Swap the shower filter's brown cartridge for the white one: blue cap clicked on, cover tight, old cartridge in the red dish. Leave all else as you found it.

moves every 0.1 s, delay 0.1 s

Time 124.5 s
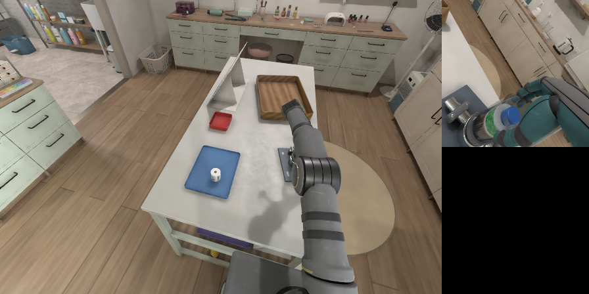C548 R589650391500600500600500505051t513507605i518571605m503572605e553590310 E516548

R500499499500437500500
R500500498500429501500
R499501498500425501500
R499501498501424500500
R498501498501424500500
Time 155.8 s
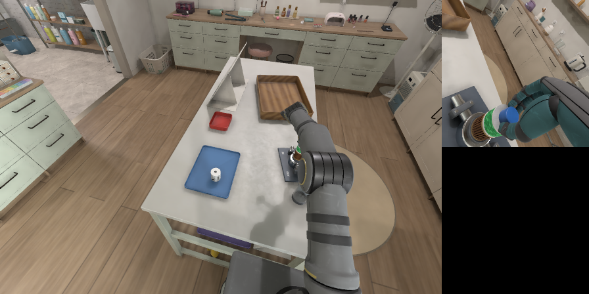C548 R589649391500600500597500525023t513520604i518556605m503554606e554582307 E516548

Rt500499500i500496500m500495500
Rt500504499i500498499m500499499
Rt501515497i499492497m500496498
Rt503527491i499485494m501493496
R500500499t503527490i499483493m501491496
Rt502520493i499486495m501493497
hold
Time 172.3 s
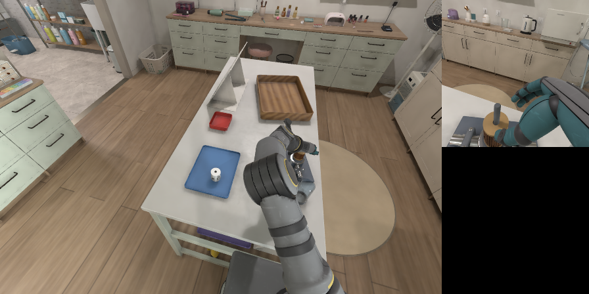C548 R588654386521581554594500465050t513510605i518572606m503573605e525581302 E516548

R506531514t500507500i500493500m500493500
R505523511t500509500i500489500m500488500
R504514507i500489500m500488500
Rt500502500i500500499m500501500
Rt501511498i500498499m500503499
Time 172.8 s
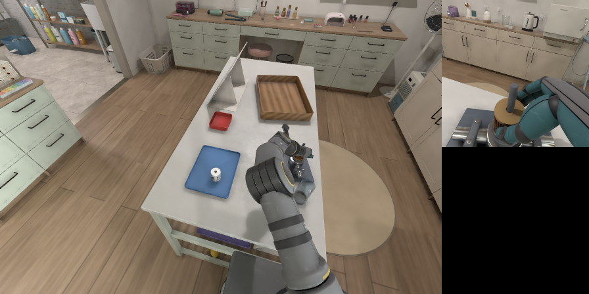C548 R590664391521581555594500465037t512513605i518564606m503563606e528591308 E516548

Rt502520495i500493498m500500498
Rt502520495i500490498m500496498
Rt502521495i499487498m500492499
hold
hold
R502500500
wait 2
R502492500
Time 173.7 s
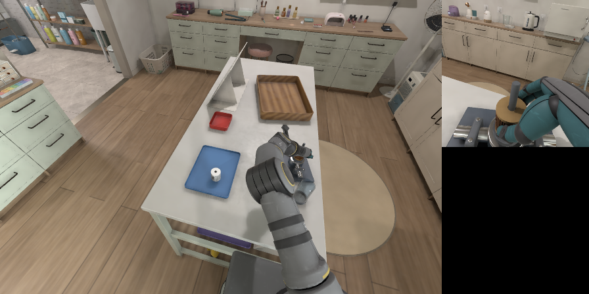C548 R589665391520581555594500465036t513515604i517564605m503564605e528592308 E516548

R502483500
R502472500
R502464499
R502458499
R502455500
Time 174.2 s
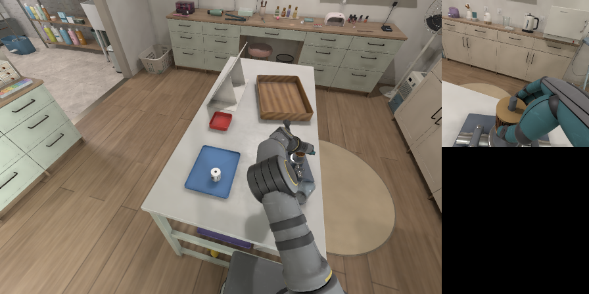C548 R589657391520581555594500465036t512515604i517564605m503564605e528588307 E516548

R502451500
R501451497
R498457486501503500500
R493467473500506500500
R488480460500508500500
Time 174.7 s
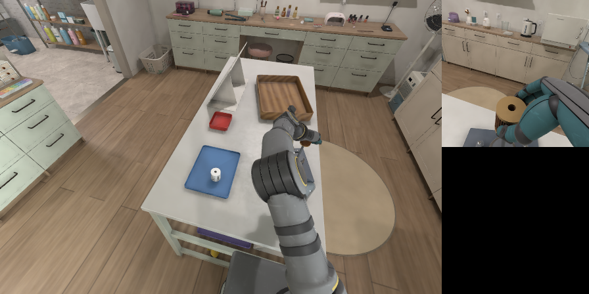C548 R589640389521581555593500464036t513515604i517565605m503564605e529578302 E516548

R485490451500508500500e481472469
R485498446500507500500
R485502445500506500500
R486504449499505500500
R487504456499505500500
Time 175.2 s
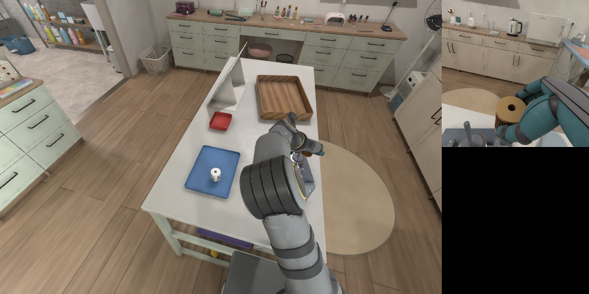C548 R583636370526581553590500456036t513515604i517565605m503564605e522568290 E516548

R492503470
R496502483
hold
hold
hold
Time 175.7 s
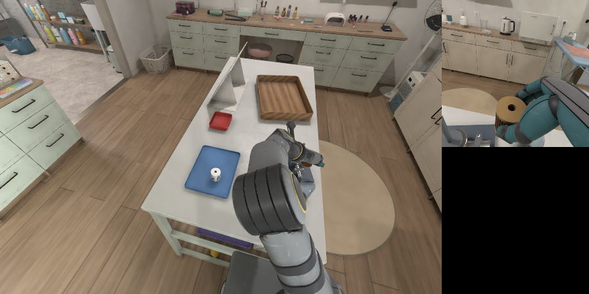C548 R581637361528581552588500452036t513515604i517565605m503564605e518564283 E516548

hold
hold
B499503499
Rt501521495 B498508498
B496514497
B495520495
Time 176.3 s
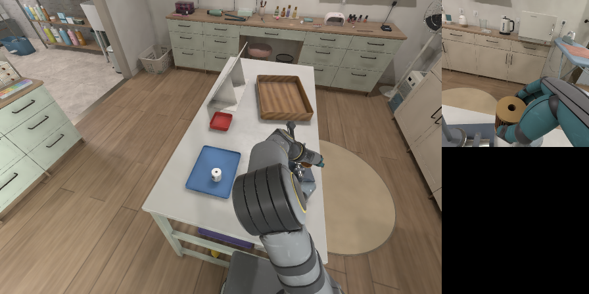C548 R580638361528581551588500452036t513516604i517565605m503565605e518564283 E516548

B494525494
B492531493
B490536491
B489541490
B488546489
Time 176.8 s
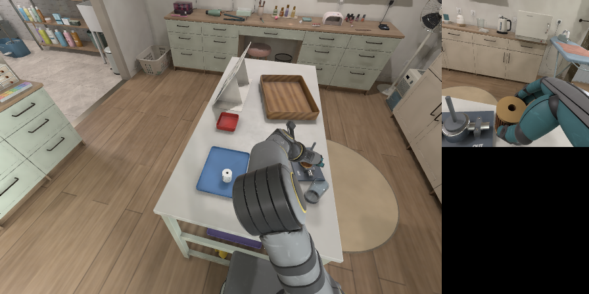C548 R580637361528581551588500452036t512516604i517565605m503565605e520564283 E516548

B488551488
B487555487
B485558486
B484561485
B484564485
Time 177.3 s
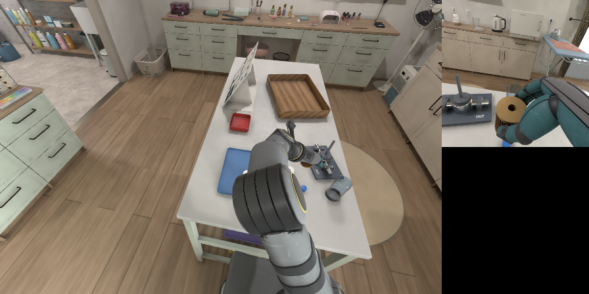C548 R580638361528581551588500452036t512516604i517565605m503565605e521564283 E516548

B483567484
B483569484
B482571483
B482572483
B482572483
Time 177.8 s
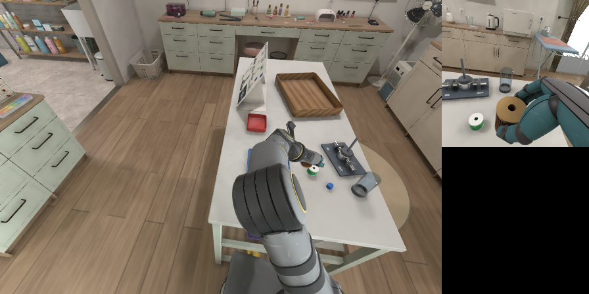C548 R580638361528581551588500452036t512516604i517565605m503565605e522564283 E516548

B482572483
B482572482
B482572483
B483571483
B483569484
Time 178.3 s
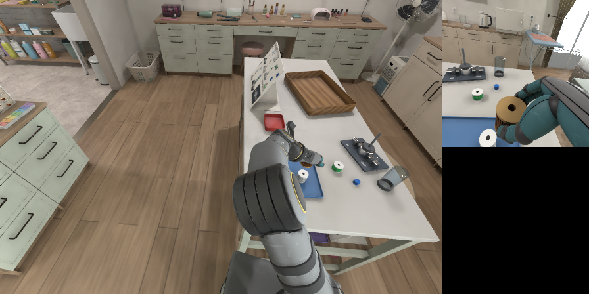C548 R581637361528581551588500452036t512516604i517565605m503565605e522564283 E516548

B483566484
B484563485
B485560486
B486557486
B487553487
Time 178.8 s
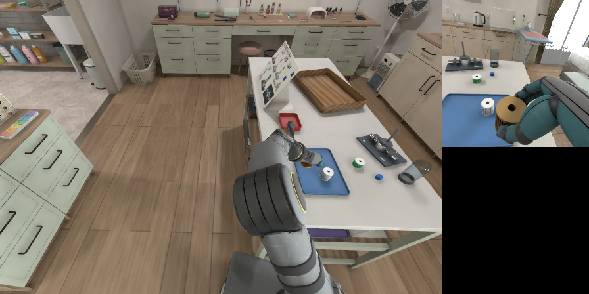C548 R581637361528581551588500452036t512516604i517565605m503565605e521564283 E516548

B487549488
B488544490
B490539491
B492534492
B493529493
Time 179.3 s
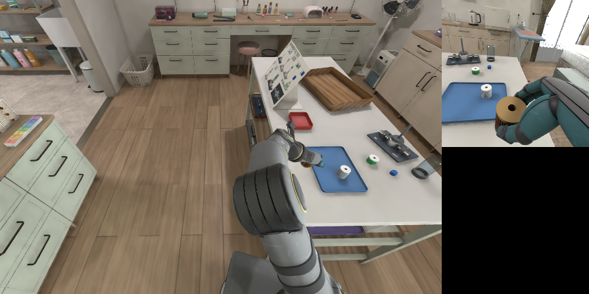C548 R581637361528581551588500452036t512516604i517565605m503565605e520564283 E516548

B494524494
B495518496
B496512497
hold
B500503497
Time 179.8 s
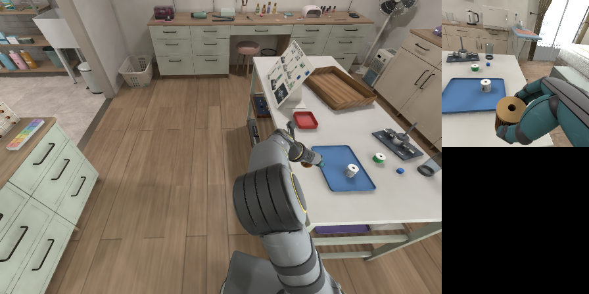C548 R581637361528581551588500452036t512516604i517565605m503565605e519564283 E516548

B503505492
B505511484
B507517475
B509522467
B511527460
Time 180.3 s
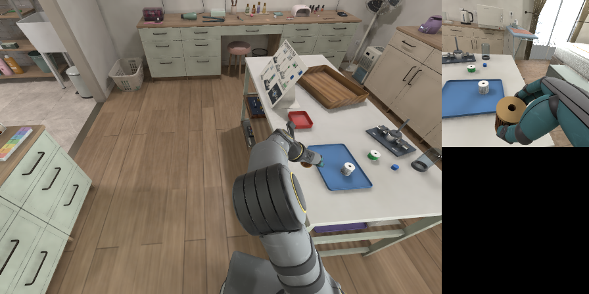C548 R580637361528581551588500452036t512516604i517565605m503565605e518564282 E516548

B513532452
B516537445
B518540439
B520544434
B521547429
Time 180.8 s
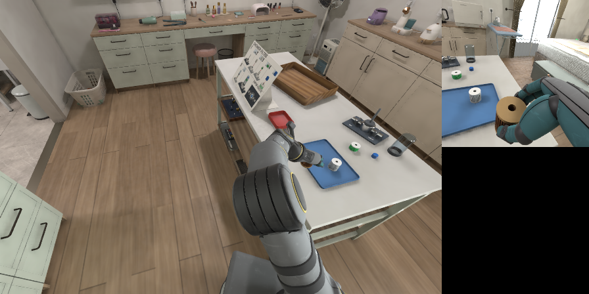C548 R581637361528581551588500452036t512516604i517565605m503565605e519564281 E516548

B523550424
B524552421
B525553419
B525554417
B526555416
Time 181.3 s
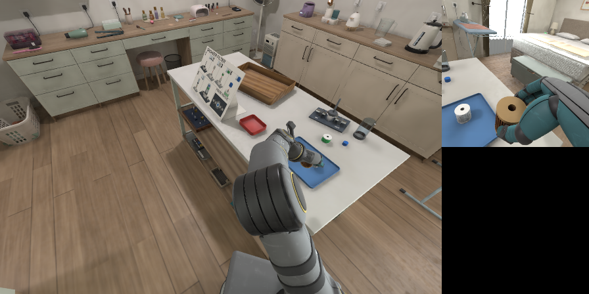C548 R581637361528581551588500452036t512516604i517565605m503565605e520564281 E516548

B526555416
B525554418
B524553420
B524551422
B523549425
